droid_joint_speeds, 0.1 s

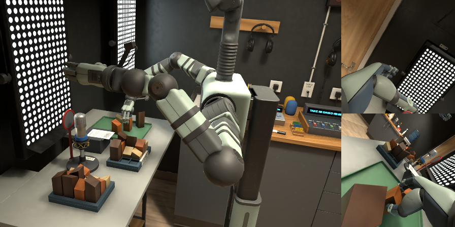R joints 109 53 29 73 9 -56 -121, 502 -333 59, 1 12 -99, 14 98 12, 34, tips 13 16 104, 20 63 105, 6 63 105, -8 34 54. L joints 144 93 80 117 42 -9 11, 472 309 515, 45 -89 -9, -90 -44 -4, 81, tips 13 10 103, 18 -89 104, 3 -89 105, -11 -90 102. Torso joints 825. Base. Camera 174 1060 710, 6 -92 -38, -99 -10 7

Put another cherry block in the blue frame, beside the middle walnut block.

[0.18, 0.03, -0.07, 0.15, 0.07, 0.03, 0.01, 0.77, 0.001, 0.011, -0.002, 0.006, -0.021, -0.002, -0.009, -0.022, -0.002, 0.000, 0.000, 0.000, 0.00, 0.01, 0.00, 0.00, 0.00, 0.00, 0.00, 0.00, 0.000, 0.000, 0.000, 0.000, 0.000, 0.000, 0.000, 0.000, 0.000, 0.000, 0.000, 0.000, 0.001, 0.000, 0.000, 0.00]
